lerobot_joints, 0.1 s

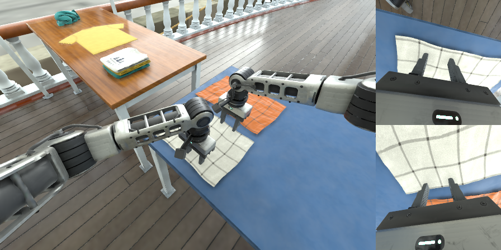R joints 74 30 -96 70 -99 72 -90, 524 -189 844, 0 0 -100, 74 67 0, 49. L joints 54 5 -77 83 53 -93 25, 392 -43 843, 0 0 -100, 74 67 0, 50. Torso joints 466. Base. Head -3 50. Camera 117 -4 1335, 64 -3 -77, -5 -100 0
{"right_j1.pos": 73.9, "right_j2.pos": 30.3, "right_j3.pos": -96.0, "right_j4.pos": 69.8, "right_j5.pos": -98.8, "right_j6.pos": 71.9, "right_j7.pos": -90.3, "right_grip.pos": 44, "left_j1.pos": 53.8, "left_j2.pos": 4.7, "left_j3.pos": -77.4, "left_j4.pos": 83.0, "left_j5.pos": 53.1, "left_j6.pos": -93.4, "left_j7.pos": 25.0, "left_grip.pos": 45, "t1.pos": 466.2, "forward.pos": 0.0, "left.pos": 0.0, "turn_left.pos": 0.0, "pan.pos": -3.0, "tilt.pos": 50.0}

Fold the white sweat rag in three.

{"right_j1.pos": 72.7, "right_j2.pos": 29.4, "right_j3.pos": -96.2, "right_j4.pos": 67.8, "right_j5.pos": -99.1, "right_j6.pos": 70.8, "right_j7.pos": -91.1, "right_grip.pos": 44, "left_j1.pos": 52.9, "left_j2.pos": 4.6, "left_j3.pos": -78.0, "left_j4.pos": 81.5, "left_j5.pos": 52.3, "left_j6.pos": -91.8, "left_j7.pos": 24.2, "left_grip.pos": 45, "t1.pos": 466.1, "forward.pos": -0.2, "left.pos": 0.0, "turn_left.pos": 0.0, "pan.pos": -3.0, "tilt.pos": 50.1}
